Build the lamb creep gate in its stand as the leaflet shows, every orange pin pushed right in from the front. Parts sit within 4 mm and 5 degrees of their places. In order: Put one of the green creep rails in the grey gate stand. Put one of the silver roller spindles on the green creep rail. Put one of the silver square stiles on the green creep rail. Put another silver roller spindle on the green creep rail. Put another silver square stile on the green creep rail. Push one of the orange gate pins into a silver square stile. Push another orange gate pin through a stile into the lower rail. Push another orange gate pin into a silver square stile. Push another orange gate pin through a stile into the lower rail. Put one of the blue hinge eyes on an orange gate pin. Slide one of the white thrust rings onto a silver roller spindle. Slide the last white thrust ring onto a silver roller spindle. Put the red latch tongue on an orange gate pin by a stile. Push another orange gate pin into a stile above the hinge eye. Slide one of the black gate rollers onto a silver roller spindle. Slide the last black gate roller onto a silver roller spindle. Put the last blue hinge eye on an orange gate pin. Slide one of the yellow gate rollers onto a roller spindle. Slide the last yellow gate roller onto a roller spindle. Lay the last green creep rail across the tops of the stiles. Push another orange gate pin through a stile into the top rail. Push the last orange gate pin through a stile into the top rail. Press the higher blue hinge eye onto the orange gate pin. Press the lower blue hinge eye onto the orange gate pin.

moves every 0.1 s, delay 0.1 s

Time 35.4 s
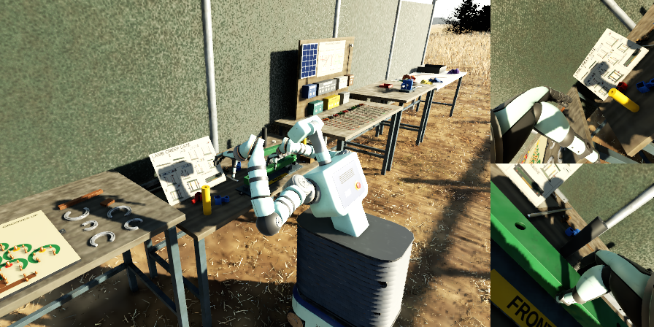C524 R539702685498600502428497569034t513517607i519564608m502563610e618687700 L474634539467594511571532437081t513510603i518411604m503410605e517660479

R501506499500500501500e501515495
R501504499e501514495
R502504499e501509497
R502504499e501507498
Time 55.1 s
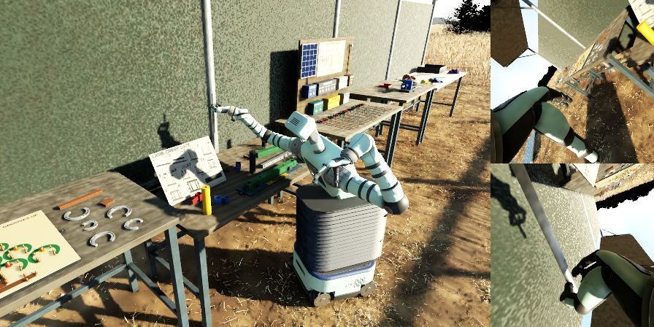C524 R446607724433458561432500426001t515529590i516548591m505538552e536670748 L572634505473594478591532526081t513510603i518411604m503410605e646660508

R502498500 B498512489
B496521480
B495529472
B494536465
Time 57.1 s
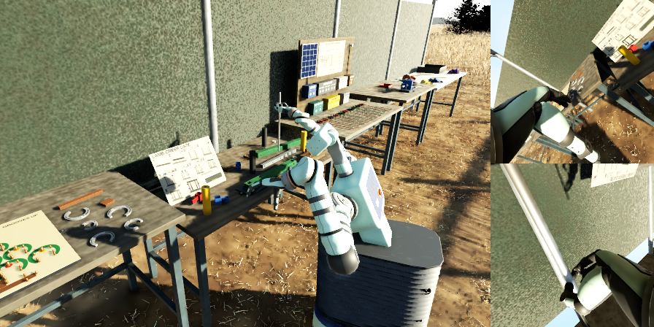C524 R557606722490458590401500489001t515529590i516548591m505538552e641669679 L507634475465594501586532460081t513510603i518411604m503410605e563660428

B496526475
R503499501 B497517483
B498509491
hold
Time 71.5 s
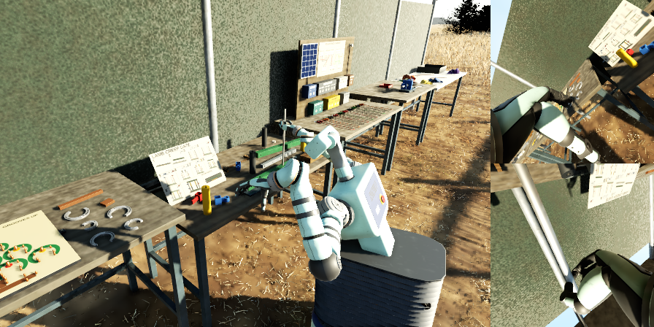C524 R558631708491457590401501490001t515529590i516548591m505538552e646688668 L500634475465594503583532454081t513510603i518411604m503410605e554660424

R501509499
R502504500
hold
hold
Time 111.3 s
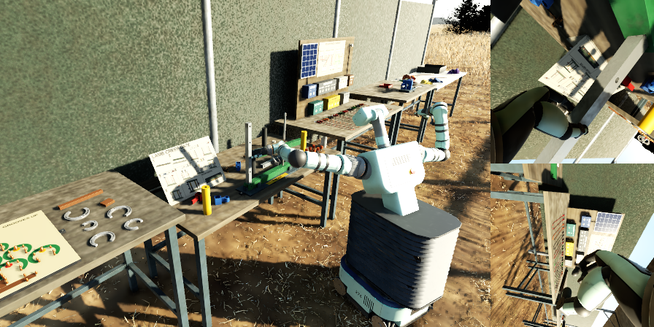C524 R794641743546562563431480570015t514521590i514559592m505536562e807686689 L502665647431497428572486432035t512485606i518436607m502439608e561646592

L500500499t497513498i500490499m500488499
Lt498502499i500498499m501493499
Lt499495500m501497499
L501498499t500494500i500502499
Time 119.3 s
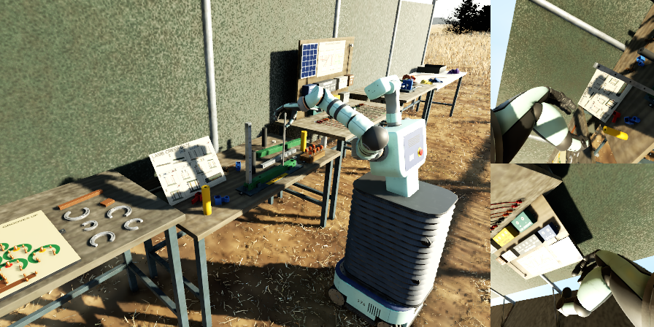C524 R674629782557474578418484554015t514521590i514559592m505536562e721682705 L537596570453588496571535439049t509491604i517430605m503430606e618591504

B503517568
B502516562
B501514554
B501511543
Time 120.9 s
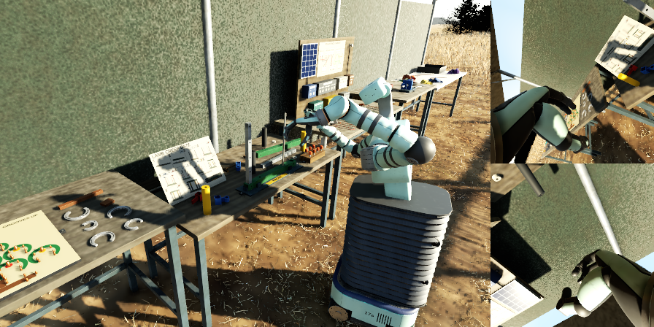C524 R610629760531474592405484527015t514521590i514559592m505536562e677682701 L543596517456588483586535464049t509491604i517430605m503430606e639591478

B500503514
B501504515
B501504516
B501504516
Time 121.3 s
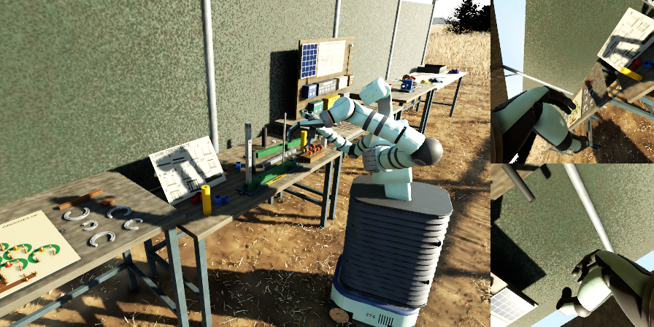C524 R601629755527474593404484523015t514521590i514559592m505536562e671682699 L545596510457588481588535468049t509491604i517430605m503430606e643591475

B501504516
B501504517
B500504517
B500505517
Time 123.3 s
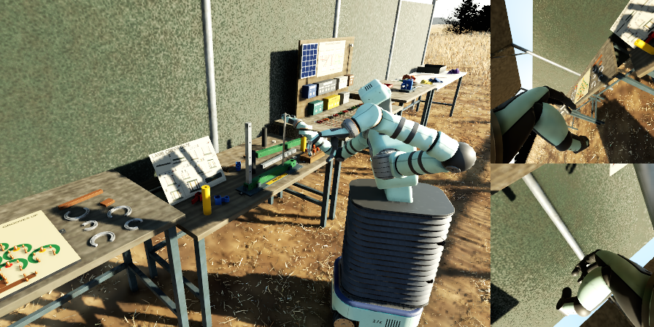C524 R568629732510474596401484506015t514521590i514559592m505536562e647682689 L557596481461588473592535484049t509491604i517430605m503430606e659591464

B500500501
B500501502
B500501503
B500501503
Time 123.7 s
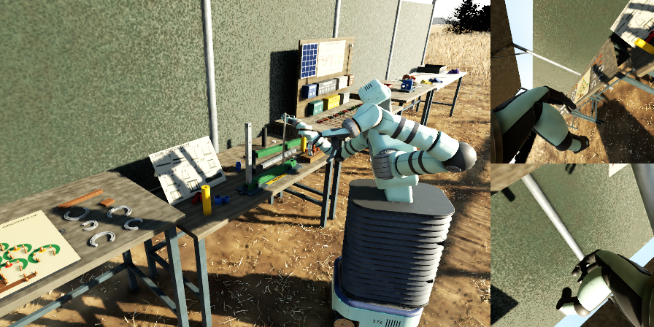C524 R567629731509474596401484505015t514521590i514559592m505536562e646682689 L557596480462588473592535484049t509491604i517430605m503430606e660591463

B500501503
B501501504
B501501505
B500501505
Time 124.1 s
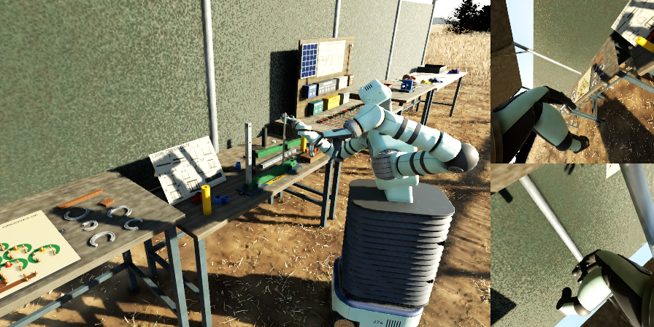C524 R565629730508474596401484504015t514521590i514559592m505536562e645682688 L558596478462588473592535485049t509491604i517430605m503430606e661591463

B500501505
B500502506
B500502506
B500501506
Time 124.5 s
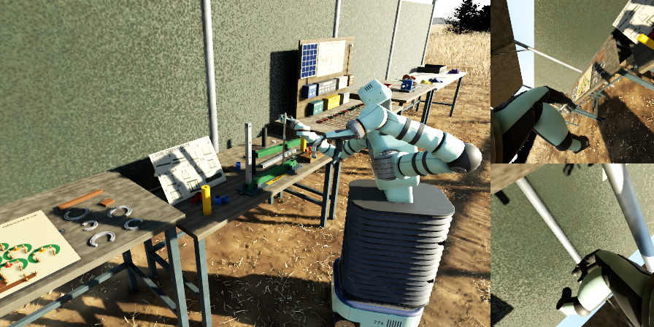C524 R562629727506474596401484502015t514521590i514559592m505536562e642682687 L560596475462588472593535487049t509491604i517430605m503430606e663591462

B501501507
B501502508
B500502508
B500502508
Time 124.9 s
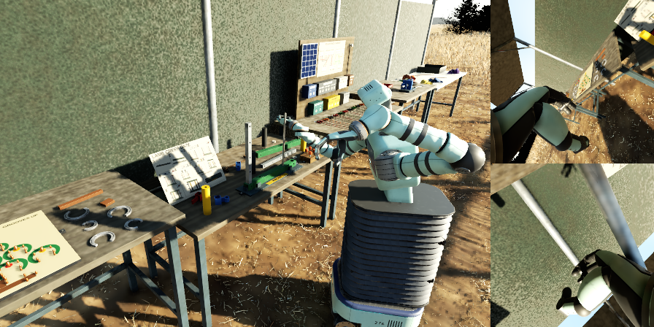C524 R558629724504474597401484500015t514521590i514559592m505536562e640682686 L561596472463588471593535489049t509491604i517430605m503430606e665591461

B500502508
B501503509
B501503509
B500502509
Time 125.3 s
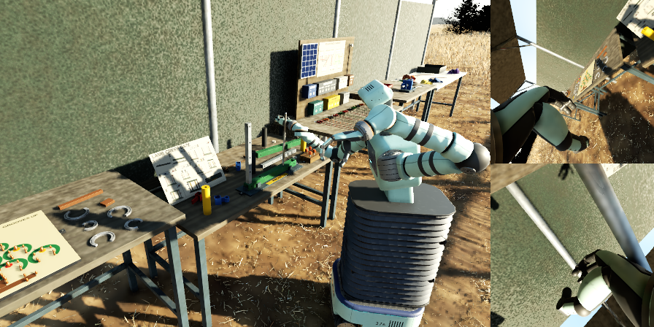C524 R555628721499474597401484495015t514521590i514559592m505536562e638681685 L565595469464588470593535491049t509491604i517430605m503430606e667591459

B500502509
B501502510
B501502510
R497499497500500500500 B499499495
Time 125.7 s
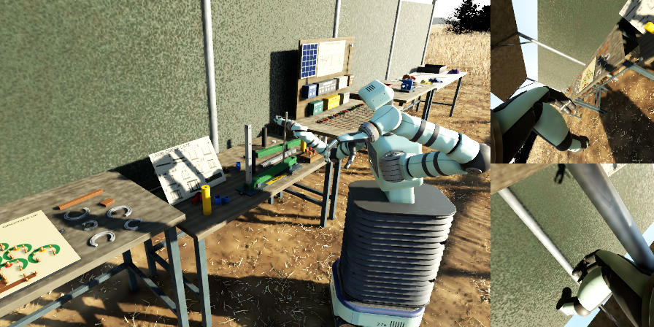C524 R551627717494476597402485490015t514521590i514559592m505536562e635681684 L568595465464588469593536494049t509491604i517430605m503430606e670591458

B497496481
B498496480
hold
hold
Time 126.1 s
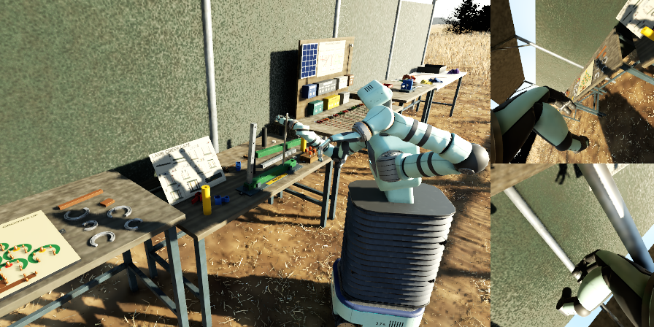C524 R557628724497476597401485493015t514521590i514559592m505536562e641681687 L563595471463588470593535490049t509491604i517430605m503430606e666591460

hold
hold
hold
hold
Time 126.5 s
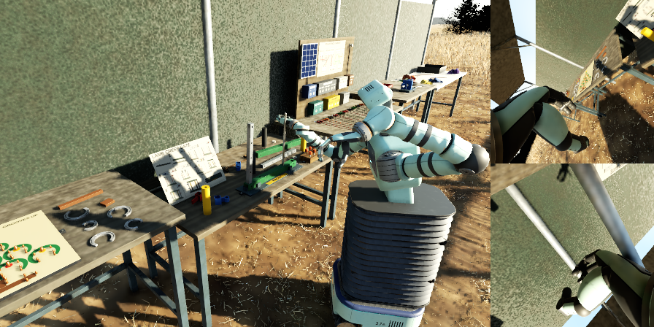C524 R557628723499475597401485495015t514521590i514559592m505536562e641681687 L563596470463588471593535490049t509491604i517430605m503430606e666591460

hold
hold
hold
hold
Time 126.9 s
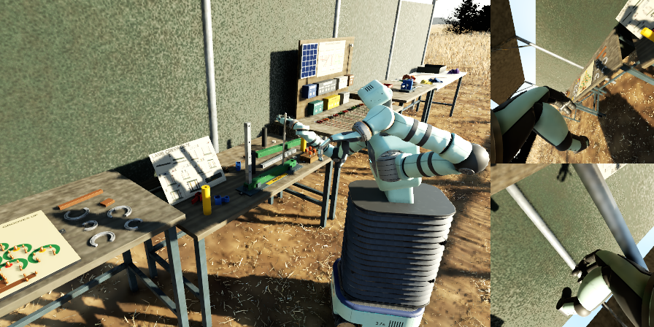C524 R557628723499475597401484495015t514521590i514559592m505536562e641681687 L563596470463588471593535490049t509491604i517430605m503430606e666591460

hold
hold
hold
hold
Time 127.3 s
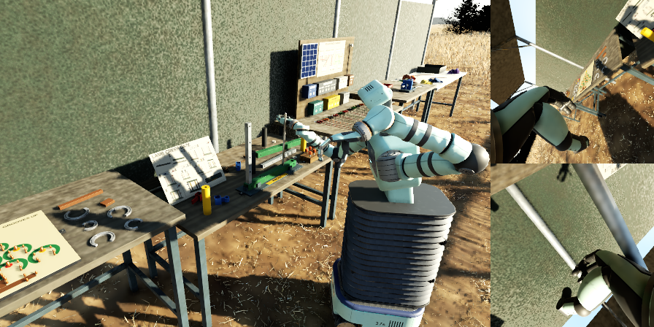C524 R557628723499475597401484495015t514521590i514559592m505536562e641681687 L563596470463588471593535490049t509491604i517430605m503430606e666591460

R502498501
R505497504
R508497509
R512495515
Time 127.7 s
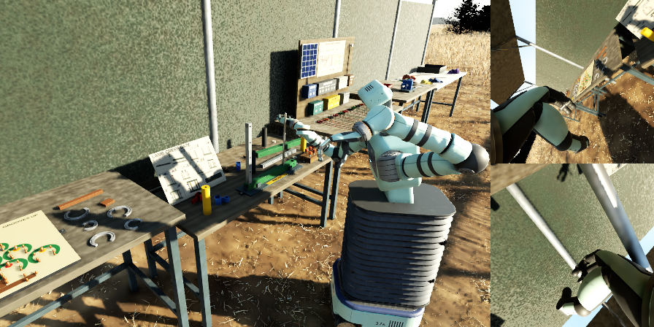C524 R559627725499475597401485495015t514521590i514559592m505536562e642681688 L563596470463588471593535490049t509491604i517430605m503430606e666591460

R516493519
R516490516501500498500
R515486511502500496500
R513479503503500493500
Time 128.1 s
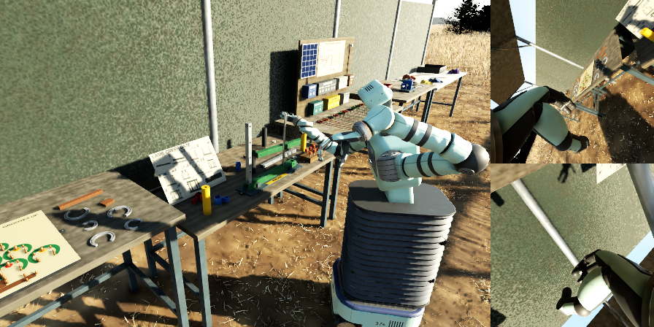C524 R565623732498474597401488494015t514521590i514559592m505536562e648678693 L563596470463588471593535490049t509491604i517430605m503430606e666591460

R511471495504501490500
R510467491504501488500
R509466488505500487500
R509465487505500486500
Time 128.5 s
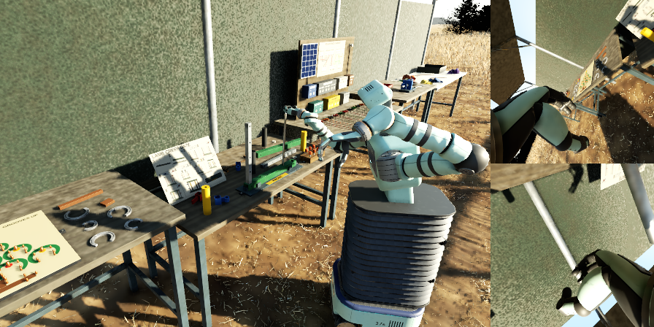C524 R569610728493468595400506495015t514521590i514559592m505536562e647669699 L563596470463588471593535490049t509491604i517430605m503430606e666591460

R509466489505500487500
R507472491504500490500
R505480493503501493500
R503489496
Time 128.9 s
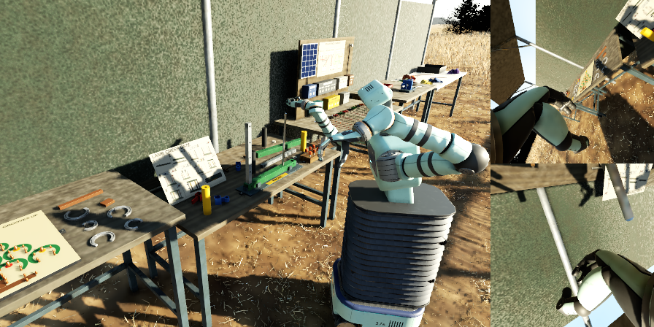C524 R572598724488464593403523496015t514521590i514559592m505536562e642660703 L563596470463588471593535490049t509491604i517430605m503430606e666591460

R502496499500500499500
hold
hold
hold
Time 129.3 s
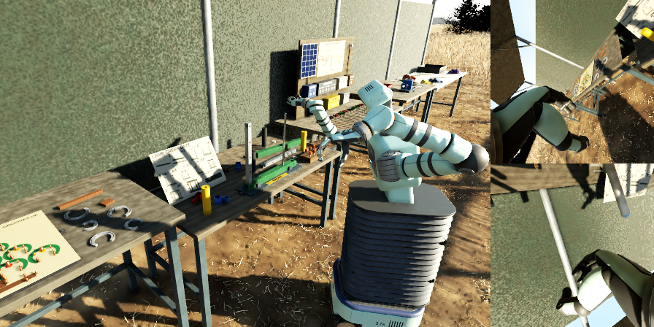C524 R572597724488464593403524496015t514521590i514559592m505536562e642659703 L563596470463588471593535490049t509491604i517430605m503430606e666591460

B500500502
B500502508
B501505518
B502508529
B502510539
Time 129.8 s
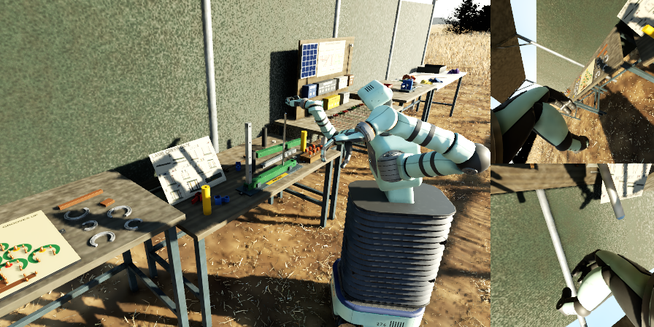C524 R566598719484465592403524492015t514521590i514559592m505536562e634659699 L567595465465588469593535494049t509491604i517430605m503430606e672591458

B502512549
B502515557
B503517563
B503518569
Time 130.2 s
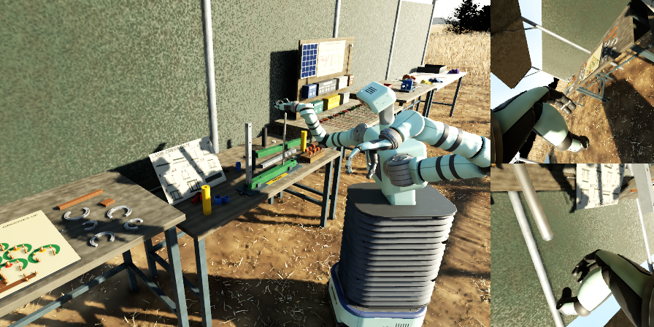C524 R542598693470465588406524477015t514521590i514559592m505536562e612659683 L584595442470588464593535509049t509491604i517430605m503430606e690591452

B503518574
B503519576
B503520577
B503520576
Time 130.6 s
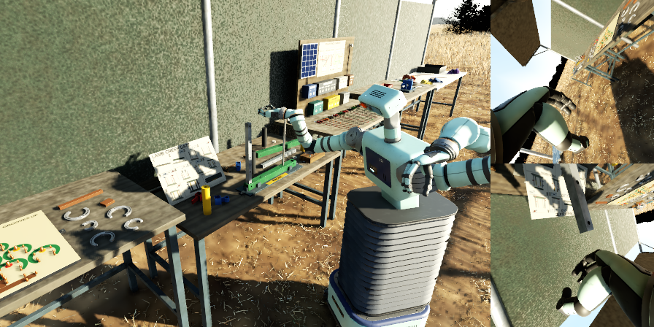C524 R516597650450464579413524456015t514521590i514559592m505536562e586659656 L614596416479588458589535530049t509491604i517430605m503430606e716591450

B503519574
B502518570
B502517565
B502515559
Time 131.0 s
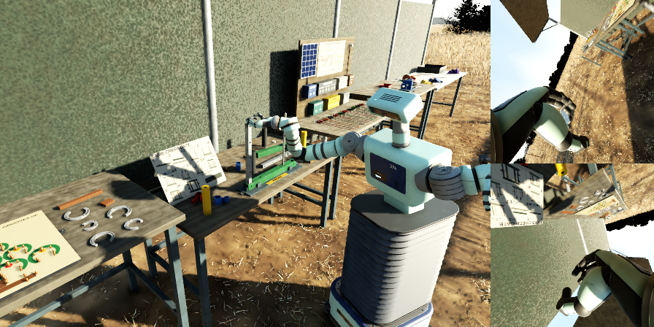C524 R501597603434464566425524438015t514521590i514559592m505536562e568659626 L649596397489588455580535549049t509491604i517430605m503430606e740591453

B502513551
B502511542
B502508532
B501505521
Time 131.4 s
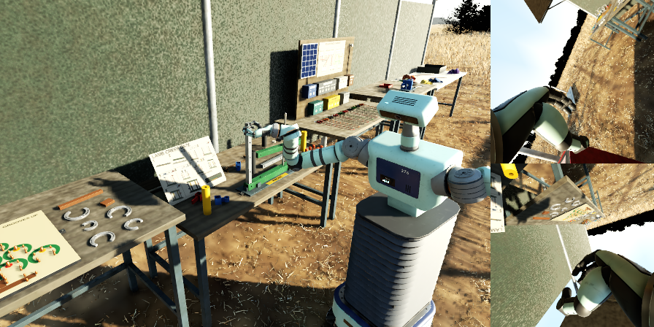C524 R498597571425464555435524428015t514521590i514559592m505536562e560659606 L674596389496588453572535560049t509491604i517430605m503430606e754591457

B501503510
hold
hold
hold
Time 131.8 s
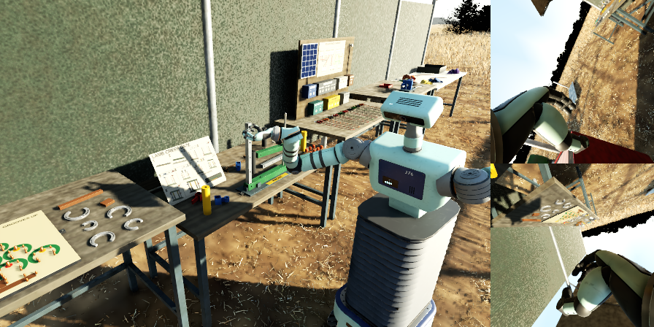C524 R497597565423464553437524426015t514521590i514559592m505536562e559659603 L679596388497588453570535562049t509491604i517430605m503430606e756591458

hold
hold
hold
R501499499503501501500
R500502495509502502500
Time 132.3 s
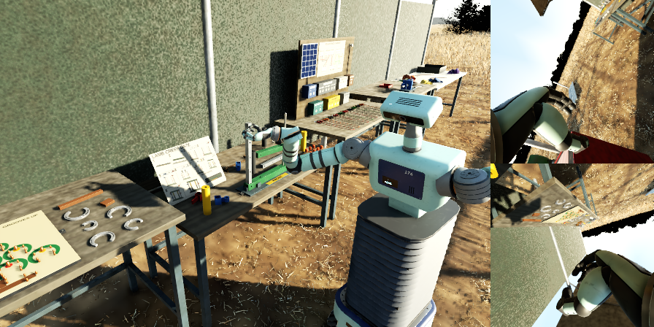C524 R497597565423464553437524426015t514521590i514559592m505536562e559659603 L679596388497588453570535562049t509491604i517430605m503430606e756591458

R500506490517503503500e501490513
R500512486526504505500e503484523
R500521482534504507500e505479528
R499532481541504507500e507474530
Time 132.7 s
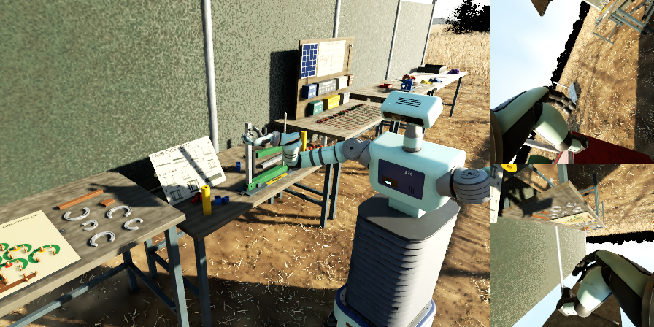C524 R497601559429444542431542441015t514521590i514559592m505536562e561652612 L678596388497588453570535562049t509491604i517430605m503430606e756591458

R499545484549504507500e509468531
R500559491555503507500e511462532
R501573504559501505500e513456529
R504583521562500503500e515450525
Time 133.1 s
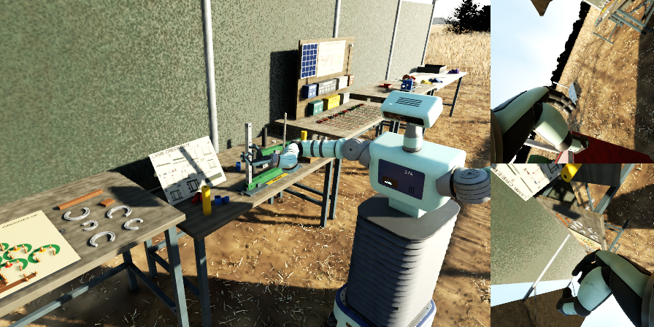C524 R497624552437423490424564489015t514521590i514559592m505536562e566636626 L678596388497588453570535562049t509491604i517430605m503430606e755592458

R509587542564498501500e517448520
R516585563565497497500e518446513
R523575582563497494500
R530560594559497492500
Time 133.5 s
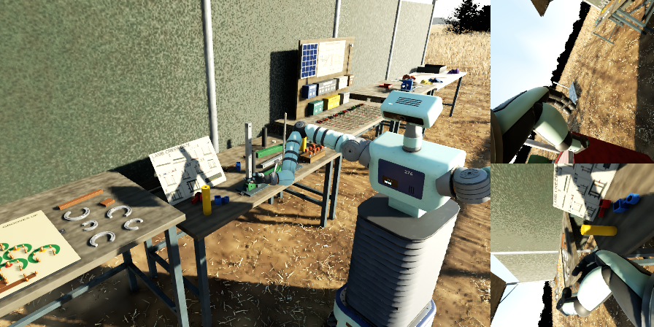C524 R502664572438468428424547545015t514521590i514559592m505536562e574612632 L678596388497588453570535562049t509491604i517430605m503430606e756591458

R536542599554497489500e516452493
R538523597548498488500e515457490
R538507589541499489500e513463488
R535497574533500490500e510470487
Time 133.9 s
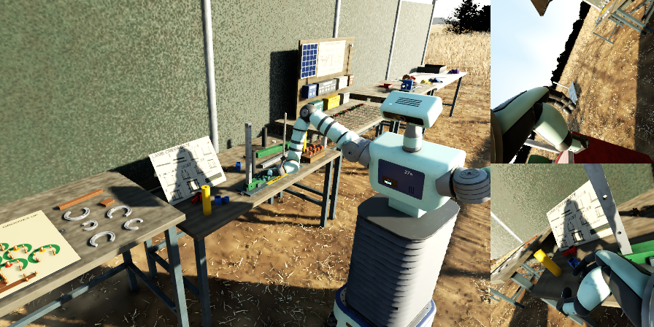C524 R519682615443539428426514566015t514521590i514559592m505536562e581593628 L678595388497588453570535562049t509491604i517430605m503430606e756591458

R529492556524500491500e508478488
R520492535515500494500e505486491
R510495516507501497500e502494496
R503498504
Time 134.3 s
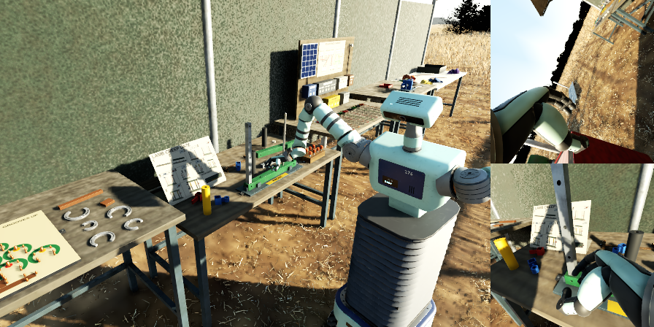C524 R531681637450567445427500568015t514521590i514559592m505536562e583586624 L678596388497588453570535562049t509491604i517430605m503430606e755591457

R500499501500500500500
R500499500
hold
hold
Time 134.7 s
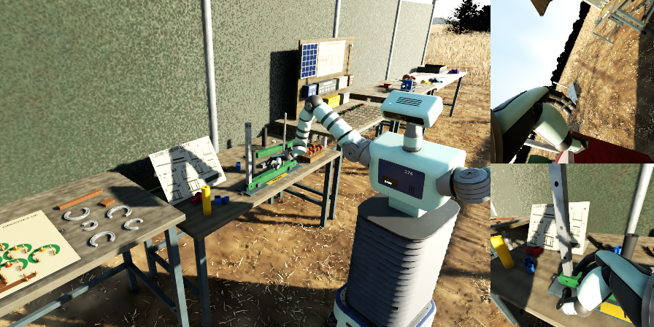C524 R531681637450567446427500568015t514521590i514559592m505536562e583586624 L678596388497588453570535562049t509491604i517430605m503430606e755591458

hold
R500499499
hold
R501498499
hold
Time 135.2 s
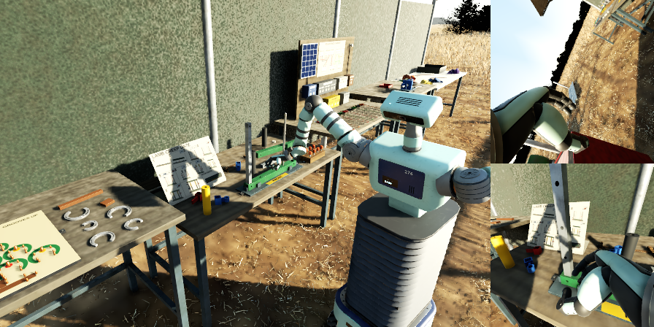C524 R531681637450567446427500568015t514521590i514559592m505536562e583586624 L678596388497588453570535562049t509491604i517430605m503430606e755591458

hold
hold
B501496500
B502488500
B503479500
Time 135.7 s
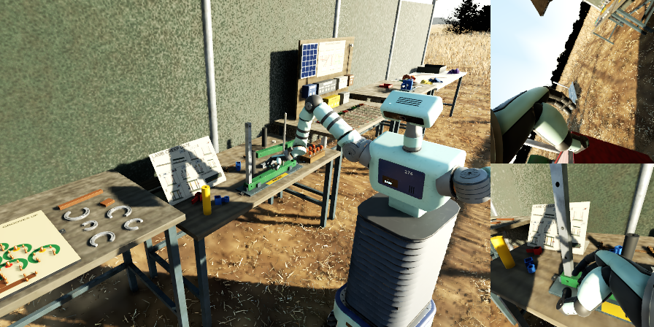C524 R530680637449567446427500568015t514521590i514559592m505536562e582586625 L678596388497588453570535562049t509491604i517430605m503430606e754591459

B505471499
B507463499
B508455499
B508449499
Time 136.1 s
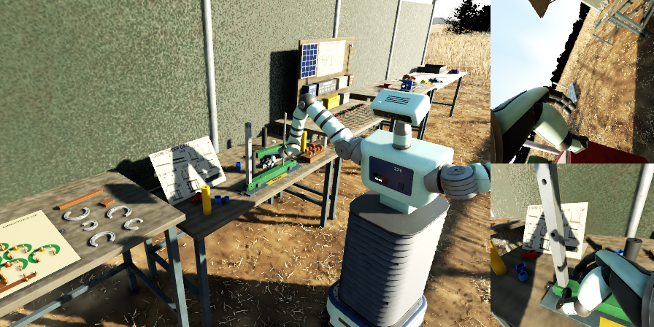C524 R520680648450567446427500568015t514521590i514559592m505536562e570586637 L667596399497588453570535562049t509491604i517430605m503430606e742591470

B509444498
B510440498
B511436498
B511434499
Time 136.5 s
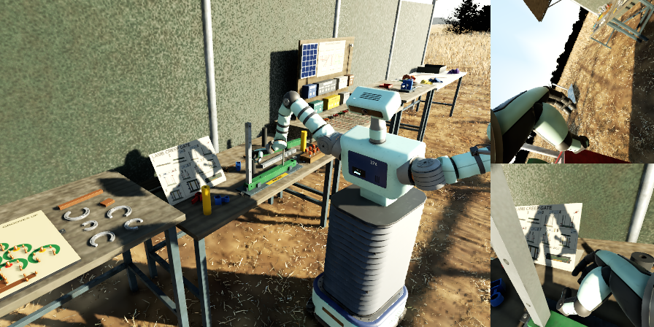C524 R502680667449567446427500569015t514521590i514559592m505536562e551586656 L648596417497588453570535562049t509491604i517430605m503430606e722591489

B511433499
B511434498
B511435498
B511438498
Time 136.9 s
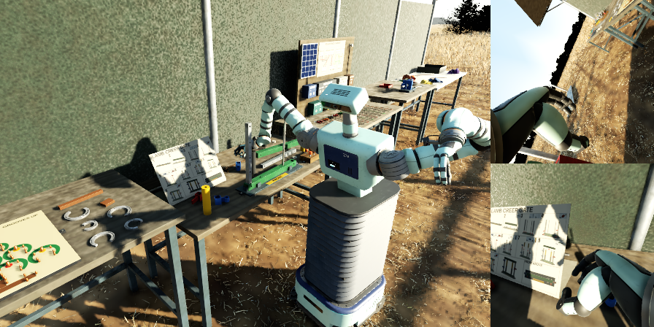C524 R480681689449567446428500569015t514521590i514559592m505536562e530586678 L625595439497588453571535561049t509491604i517430605m503430606e700591509

B510442499
B509447499
B508452499
B507459499
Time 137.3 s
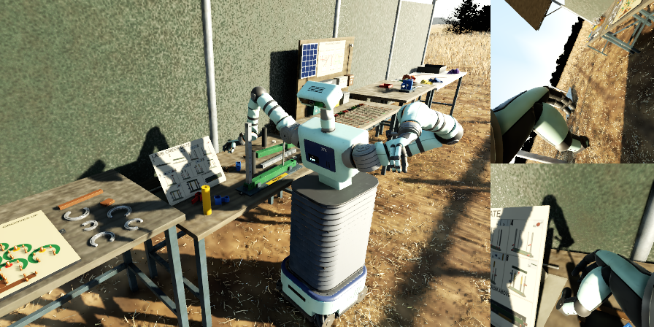C524 R462681708449567446428501569015t514521590i514559592m505536562e513585695 L605595457496588453571535561049t509491604i517430605m503430606e682591526

B505467499
R502497499 B504476499
B503485499
B501493500
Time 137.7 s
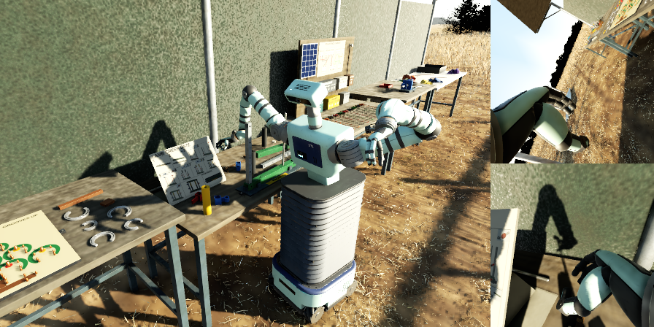C524 R453681718449567447428501570015t514521590i514559592m505536562e505585703 L595595467496588453571535561049t509491604i517430605m503430606e674591534

hold
hold
hold
hold
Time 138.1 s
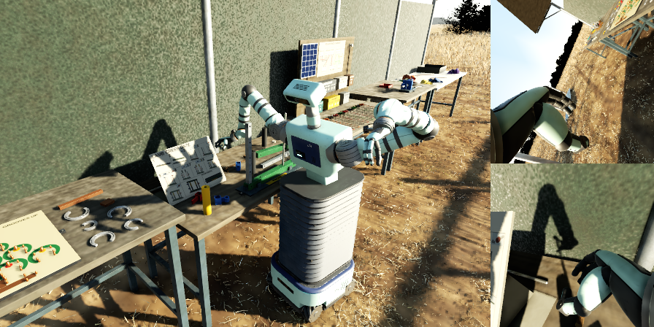C524 R453680718449567447428500569015t514521590i514559592m505536562e504586704 L596596466496588453571535561049t509491604i517430605m503430606e674591535

R493508500i500499500
R485516499
R477525499
R472532498
